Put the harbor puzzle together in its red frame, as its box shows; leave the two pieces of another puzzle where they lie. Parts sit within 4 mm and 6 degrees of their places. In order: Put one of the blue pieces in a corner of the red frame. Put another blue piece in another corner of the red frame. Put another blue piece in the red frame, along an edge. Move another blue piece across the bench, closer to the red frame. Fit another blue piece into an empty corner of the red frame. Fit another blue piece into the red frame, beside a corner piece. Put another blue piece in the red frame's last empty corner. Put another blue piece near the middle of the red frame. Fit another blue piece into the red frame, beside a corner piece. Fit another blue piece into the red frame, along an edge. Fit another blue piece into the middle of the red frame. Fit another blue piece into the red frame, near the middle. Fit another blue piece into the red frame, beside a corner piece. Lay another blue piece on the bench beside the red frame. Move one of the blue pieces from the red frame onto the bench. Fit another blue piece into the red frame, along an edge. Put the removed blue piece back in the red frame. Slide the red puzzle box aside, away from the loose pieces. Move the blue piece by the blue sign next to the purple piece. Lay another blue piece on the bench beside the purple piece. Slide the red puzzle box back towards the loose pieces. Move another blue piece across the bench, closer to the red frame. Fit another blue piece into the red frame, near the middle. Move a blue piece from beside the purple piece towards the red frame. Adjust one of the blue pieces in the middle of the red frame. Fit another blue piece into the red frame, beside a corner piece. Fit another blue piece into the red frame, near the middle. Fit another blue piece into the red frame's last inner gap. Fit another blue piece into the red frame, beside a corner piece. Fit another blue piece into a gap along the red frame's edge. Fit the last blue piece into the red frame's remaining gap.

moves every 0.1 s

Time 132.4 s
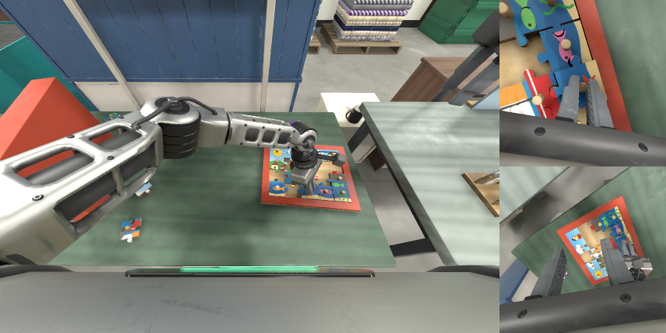C557 R596554325500600500465500406044e621524263 L547630309534591476442500418010e464554303 E500557

L500510500
hold
hold
L500505500
L500500500
L500496500
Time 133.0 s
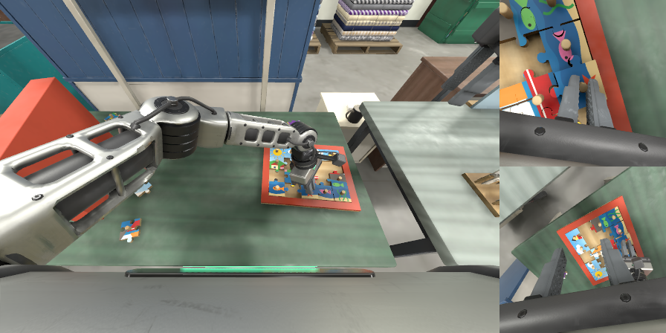C557 R596554325500600500465500406044e621524262 L546630309534591475442499418010e463554303 E500557

L500493500
L500493500
hold
L500499500
hold
hold
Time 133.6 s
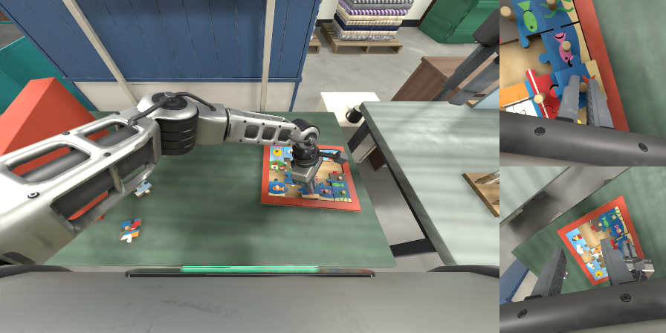C557 R596554325500600500465500406044e621524262 L546627309534591475443499418010e463552303 E500557

L501503501
L501506501
L501506500500501500500
L500505500
L500505500
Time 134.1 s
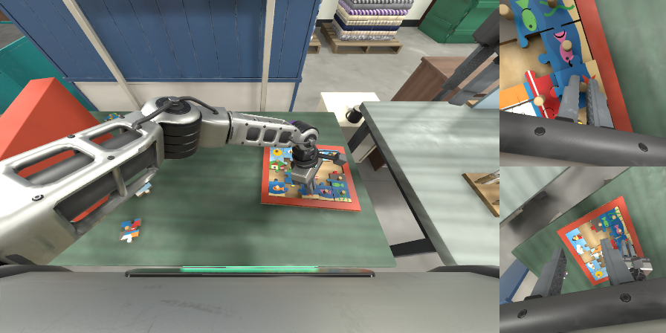C557 R596554325500600500465500406044e621524262 L547630309533591475442499419010e464554302 E500557

L500505500
L500507500
L500509500
hold
hold
